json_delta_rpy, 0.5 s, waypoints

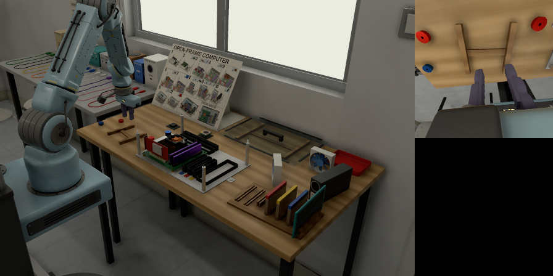R 465 193 91, 0 0 -100, 5 -100 0, 31. Base. Camera -375 -1029 742, 65 60 -46, 68 -73 0

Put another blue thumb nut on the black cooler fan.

{"arm": {"position": {"x": -28.7, "y": 161.2, "z": -33.3}, "rotation": {"roll": 0.4, "pitch": 0.0, "yaw": 23.7}}, "base": {"forward": 0.0, "left": 0.1, "turn_left": 0.0}}
